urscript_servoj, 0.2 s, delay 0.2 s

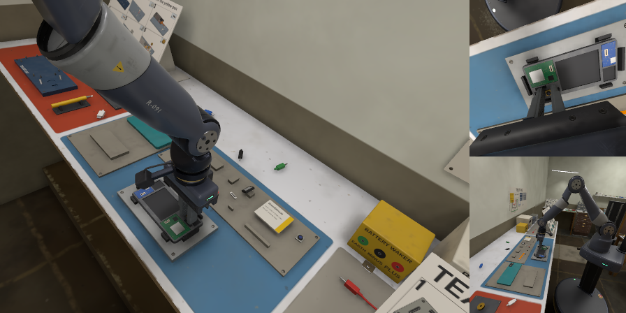R joints 59 51 88 0 40 -2, 295 -397 24, 0 0 -100, 84 54 0, 15. Torso joints 544. Base. Camera -75 -350 522, 72 -24 -65, -20 -97 14
servoj([1.0368, 0.8983, 1.5395, 0.0041, 0.7033, -0.0391])
rq_move(220)
set_torso([0.544])
set_base([0.000, 0.000, 0.0000])

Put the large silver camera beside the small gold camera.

servoj([1.0553, 0.8662, 1.5127, 0.0039, 0.7623, -0.0573])
rq_move(201)
set_base([0.000, 0.000, 0.0001])
